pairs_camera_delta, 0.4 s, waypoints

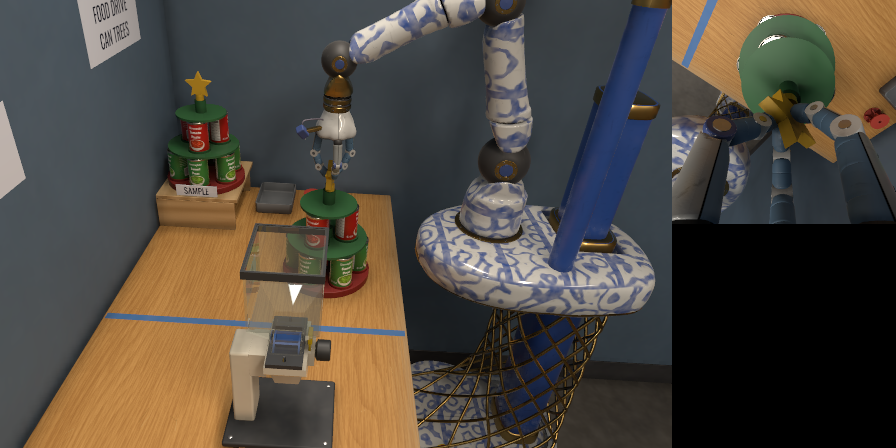R -6 -119 1169, -5 85 53, -13 -53 84, 7, tips 0 -11 144, 16 6 147, -6 0 139. Base. Camera 797, 5 -85 -53

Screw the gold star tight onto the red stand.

position x=-1 y=+0 z=+0 rotation rx=+0.1 ry=-1.3 rz=-0.8 grip=-7 thumb thumb_x=+0 thumb_y=+16 thumb_z=-10 index index_x=-31 index_y=-15 index_z=-21 middle middle_x=+11 middle_y=-2 middle_z=-7 | base forward=+0 left=+0 turn_left=+0.0
